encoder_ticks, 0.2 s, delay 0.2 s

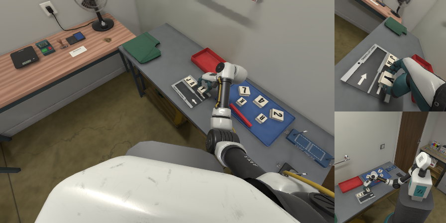R joints 30 -3 80 26 -83 -39, 561 -121 62, -7 8 -99, 72 69 1, 36, tips 15 22 124, 23 72 126, 6 73 125, -10 42 56, -22 41 51. Torso joints 361. Base. Head 10 62. Camera 69 8 683, 44 8 -90, 17 -98 -1
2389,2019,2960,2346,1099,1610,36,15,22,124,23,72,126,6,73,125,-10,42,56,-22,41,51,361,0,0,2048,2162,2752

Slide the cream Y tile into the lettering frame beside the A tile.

2367,2003,2933,2310,1164,1571,20,17,33,122,23,66,124,6,67,124,-10,43,56,-21,41,51,361,0,0,2048,2162,2752
